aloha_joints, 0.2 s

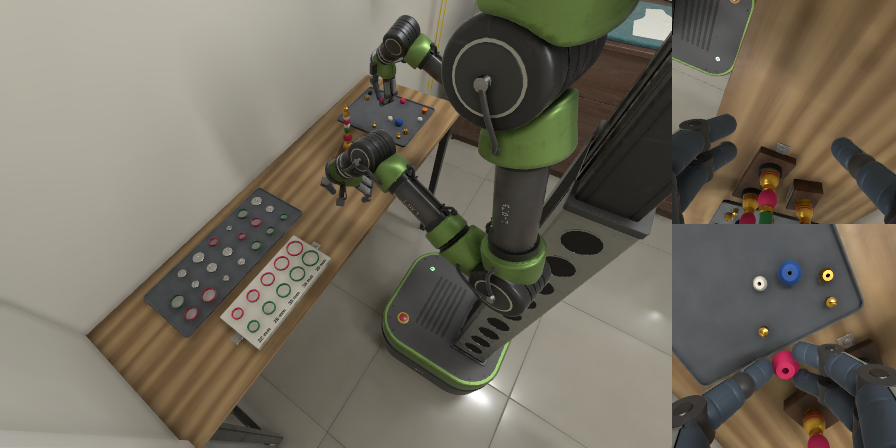R joints -4 -1 120 -18 -82 -155, 493 -226 958, 1 -1 -100, -91 41 -1, 14, tips 0 -17 145, 12 15 147, -12 14 147. L joints -12 -25 135 -12 -69 -140, 376 144 936, 10 -25 -96, 93 37 0, 71, tips 0 45 145, 12 -43 146, -12 -43 147. Torso joints 683. Base. Camera 29 603 1629, 38 -42 -82, -82 -57 -8
[-0.218, -0.434, 2.355, -0.201, -1.202, -2.446, 0.56, 0.000, 0.045, 0.145, 0.012, -0.043, 0.146, -0.012, -0.043, 0.147, -0.073, -0.026, 2.098, -0.318, -1.432, -2.710, 0.11, 0.000, -0.017, 0.145, 0.012, 0.015, 0.147, -0.012, 0.014, 0.147, 0.683, 0.000, 0.000, 0.000]

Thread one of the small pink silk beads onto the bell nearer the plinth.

[-0.218, -0.434, 2.355, -0.200, -1.201, -2.446, 0.57, 0.000, 0.045, 0.145, 0.012, -0.043, 0.146, -0.012, -0.043, 0.147, -0.233, -0.003, 2.215, -0.349, -1.585, -2.692, 0.08, 0.000, -0.014, 0.146, 0.012, 0.012, 0.147, -0.012, 0.012, 0.146, 0.683, 0.000, 0.000, 0.000]
